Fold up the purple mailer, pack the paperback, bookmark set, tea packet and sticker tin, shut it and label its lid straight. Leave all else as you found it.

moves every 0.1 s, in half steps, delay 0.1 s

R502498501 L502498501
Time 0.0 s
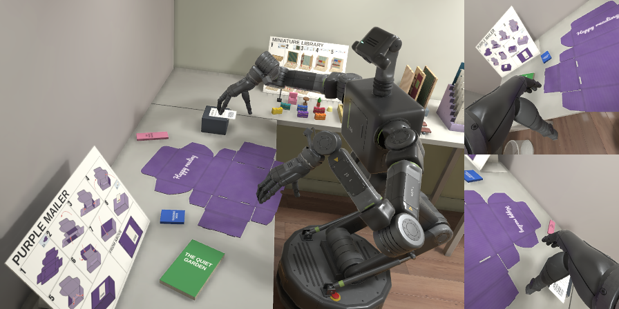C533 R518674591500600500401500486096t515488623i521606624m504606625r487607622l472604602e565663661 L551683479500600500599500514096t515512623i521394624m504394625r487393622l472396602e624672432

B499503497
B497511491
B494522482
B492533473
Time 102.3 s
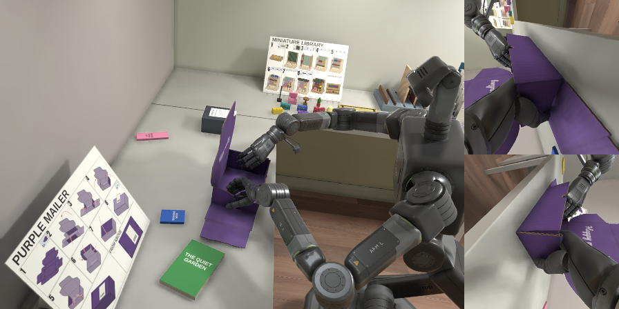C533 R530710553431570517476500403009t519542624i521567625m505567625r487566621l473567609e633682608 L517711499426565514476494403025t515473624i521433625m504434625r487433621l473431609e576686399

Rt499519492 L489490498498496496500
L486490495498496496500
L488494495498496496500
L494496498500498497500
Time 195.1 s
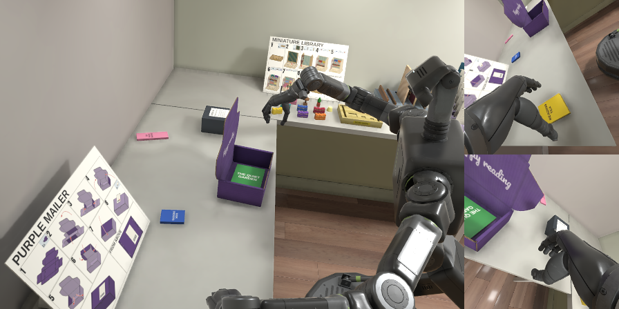C533 R559683594500600500402500522043t515518625i521576625m504576625r487577621l473579609e649665621 L516702381500600500517500401096t515513623i521394624m504393626r488393622l472396603e590661373

hold
hold
hold
hold
L501516498t500494502i500506502m500502500r500502500l500501501
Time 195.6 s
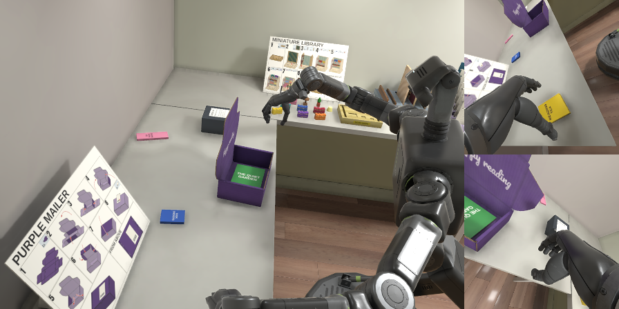C533 R559683594500600500402500522043t515518625i521576625m504576625r487577621l473579609e649665621 L516702381500600500517500401096t515512623i521394624m504393626r488393622l472396602e590661373

L501534496t500492502i500509502m500508500r500508500l500505503
L503540497i500508501m500511500r500510500l500508504
L501536498m500504500r500504500l500503502
L503532500500498500500i500502500m500504500r500504500l500502501e500506500
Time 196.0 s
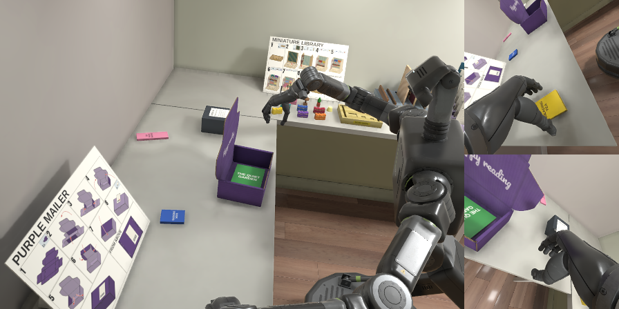C533 R559683594500600500402500522043t515518625i521576625m504576625r487577621l473579609e649665621 L516710380500600500517500401086t515505625i521403626m504403626r488402622l472402606e590664374

L502528501t500499500i500501500r500502500e499504502
L503516500t500503500m500499500l500502501e500502500
Lt500496501i500504500m500501500
Lt500498500i500500499
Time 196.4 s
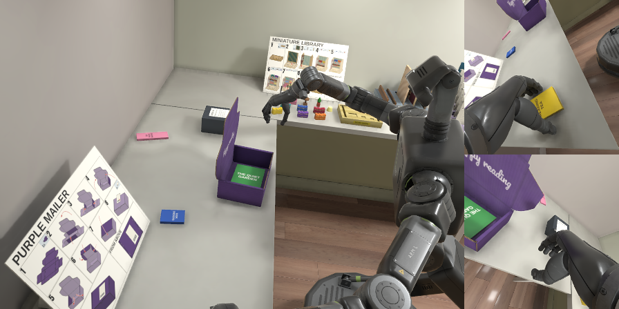C533 R560683594500600500402500522043t515518625i521576625m504576625r487577621l473579609e649665621 L516714380500600500518500402085t515505625i521405626m504404625r488404622l472403606e590664374

Lt500496501i500501500m500502500
Lt500490501i500504501m500505500
Lt500483501i500509501m500507500r500506500l500505502
Lt500486501i500507501m500506500
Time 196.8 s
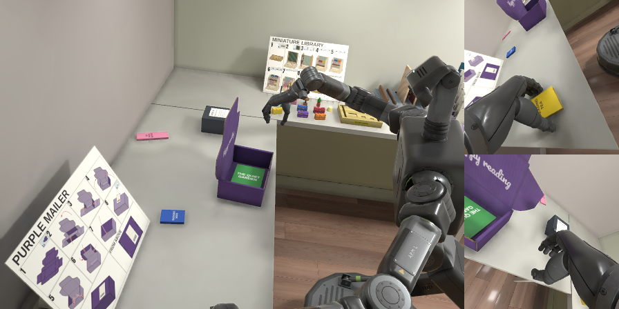C533 R559683594500600500402500522043t515518625i521576625m504576625r487577621l473579609e649665621 L516714380500600500518500402072t515496626i521410626m504408625r488405622l472404607e590664374

Lt501490500i500504500r500506500l500505502
Lt501492499i500503500m500502500r500504500l500503501
Lt501494499
Lt501494499i500503500m500503500r500503500l500503501
Lt500494499i500504499m500504500r500505500l500504500
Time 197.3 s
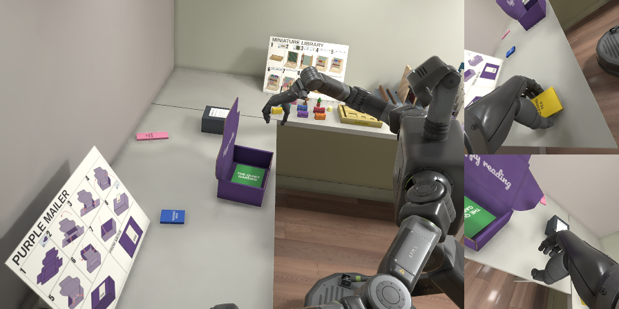C533 R559683594500600500402500522043t515518625i521576625m504576625r487577621l473579609e649665621 L516714380500600500518500402059t515488626i521415626m504412625r488412622l472410609e590664374

Lt500494499i500505499m500505500r500505500l500505500
Lt500492498i500507499m500506499r500507500l500506500
Lt500489498i500508499m500507499r500507500l500507500
Lt501487498i500508499m500507499r500501500l500506500
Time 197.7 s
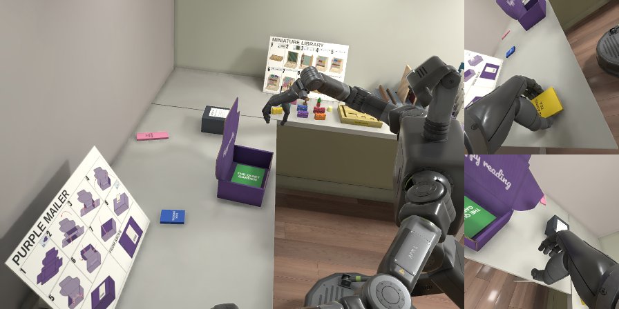C533 R559683594500600500402500522043t515518625i521576625m504576625r487577621l473579609e649665621 L516714380500600500518500402055t516488624i521418625m504418625r488418622l472418609e590664374

Lt500486499i500509500m500506500r500501500l500505500
Ll500503500
hold
Lt500486498i500508499
L502498501
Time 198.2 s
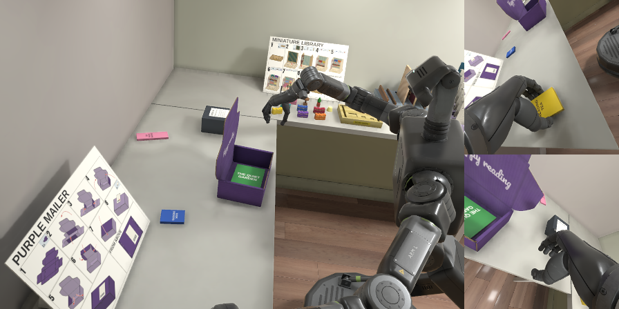C533 R560683594500600500402500522043t515518625i521576625m504576625r487577621l473579609e649665621 L516714380500600500518500402054t516488625i521419626m504419625r488418622l473424609e590664374

L502484501
L503468503
L503450508500498500500
L506446521500494500500
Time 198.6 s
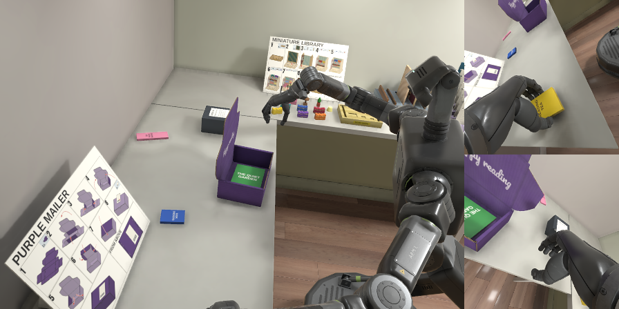C533 R559683594500600500402500522043t515518625i521576625m504576625r487577621l473579609e649665622 L516709381500600500518500402054t516488624i521419625m504419625r488418622l473424609e591663373

L508458552500484500500
L510476586500474500500
L511486608500466500500
L513490618500462500500
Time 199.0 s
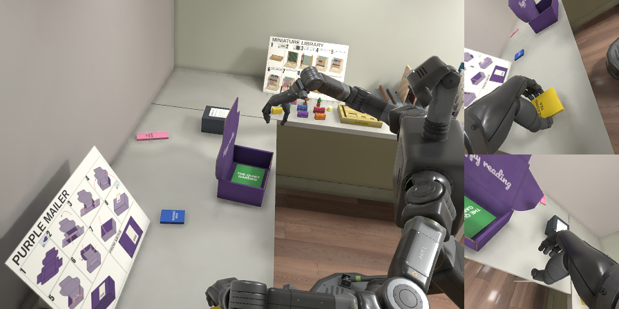C533 R560683594500600500402500522043t515518625i521576625m504576625r487577621l473579609e649665622 L517703395500600499534499406054t516488624i521419625m504419625r488418622l473424609e598660368

L515488622502462501500
L514488624502462501500
L514488621502462501500
L514488621502462501500e484506510
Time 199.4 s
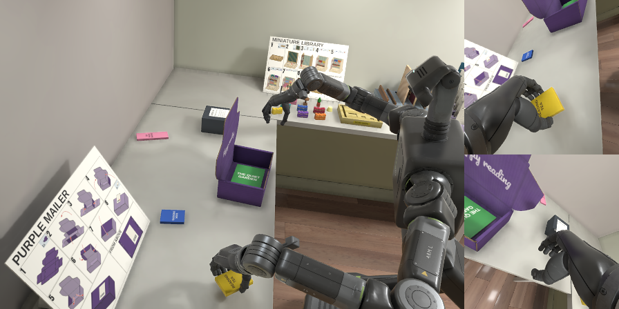C533 R560683594500600500402500522043t515518625i521576625m504576625r487577621l473579609e649665621 L520701420500600499558499419054t516488624i521419625m504419625r488418622l473424609e601659366

L512484620502464501500
L511478618502466501500
L511476618503466500500
L512474620503466500500
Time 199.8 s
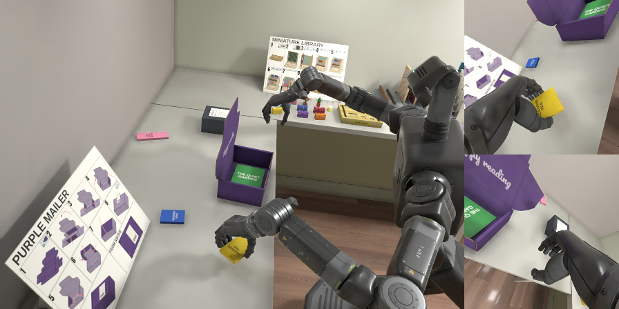C533 R559683594500600500402500522043t515518625i521576625m504576625r487577621l473579609e649665621 L521698445500600500576500435054t516488624i521419625m504419625r488418622l473424609e592663372

L512474617500468500500
L512474617500468500500
L512476617500470500500e423518594
L513480618500474500500e427512604
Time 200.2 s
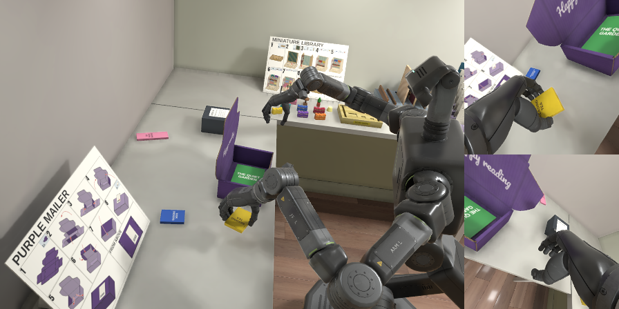C533 R559683594500600500402500522043t515518625i521576625m504576625r487577621l473579609e649665621 L523693469500600500588500453054t516488624i521419625m504419625r488418622l473424609e576669389

L515484619500480500500e434508612
L515488619500482500500e441508616
L515490619502484501500e451504619
L513490618502486501500e461498620
